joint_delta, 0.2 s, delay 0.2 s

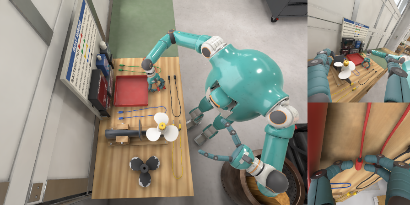R joints 15 68 -4 113 90 -92 -150, 332 -340 3, -12 36 -92, -99 0 13, 23, tips 0 -20 129, 12 20 130, -12 19 131. L joints 49 47 19 125 -73 71 -87, 406 139 426, 27 -96 -9, -93 -29 23, 126, tips 0 75 145, 12 -74 147, -12 -74 147. Torso joints 457. Base. Camera 663 127 1063, -21 -34 -92, -83 55 -1

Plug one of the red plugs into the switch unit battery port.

R499499498498499501498489t500504501i500493501m500491500 L502501500500500500501500 B500500500
